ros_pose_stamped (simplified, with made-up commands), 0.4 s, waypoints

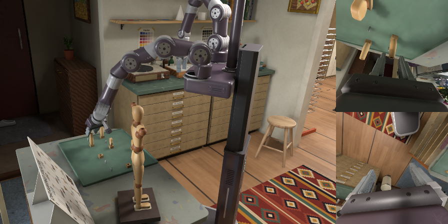R 306 -277 359, 0 0 -100, 0 100 0, 94. L 589 317 98, 54 -22 -81, 38 92 0, 36. Base. Camera -294 1412 799, 35 -86 -39, -92 -39 4
right_pose: {position: {x: 0.3064, y: -0.2772, z: 0.3585}, orientation: {x: 0.000, y: 1.000, z: 0.000, w: 0.001}}
right_gripper: {position: 0.0940}
left_pose: {position: {x: 0.5894, y: 0.3168, z: 0.0983}, orientation: {x: 0.185, y: 0.934, z: -0.061, w: 0.299}}
left_gripper: {position: 0.0358}
base: {forward: 0.0000, left: 0.0000, turn_left: 0.000}

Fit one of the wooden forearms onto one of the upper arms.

right_pose: {position: {x: 0.3063, y: -0.2772, z: 0.3584}, orientation: {x: 0.000, y: 1.000, z: 0.000, w: 0.001}}
left_pose: {position: {x: 0.5902, y: 0.3149, z: 0.0427}, orientation: {x: 0.182, y: 0.934, z: -0.059, w: 0.301}}
left_gripper: {position: 0.0352}
base: {forward: -0.0002, left: 0.0000, turn_left: 0.000}
